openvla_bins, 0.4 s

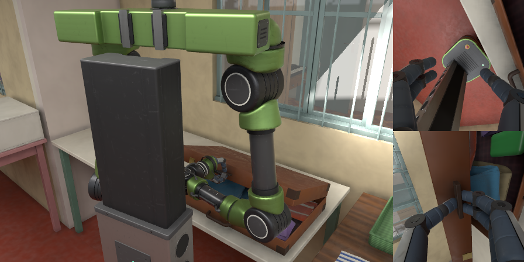R 110 167 1337, 56 26 79, -36 93 -6, 2, tips 0 -9 142, 12 10 145, -12 11 145. L -123 216 1406, -14 95 29, 97 8 22, 69, tips 0 44 145, 12 -43 147, -12 -42 146. Base. Camera 1699, -2 -92 -39

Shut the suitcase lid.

122 151 130 136 131 120 0 128 128 128 128 128 128 128 128 128 128 128 128 128 128 128 140 128 128 128 128 128 128 128 128 128 128 128 128
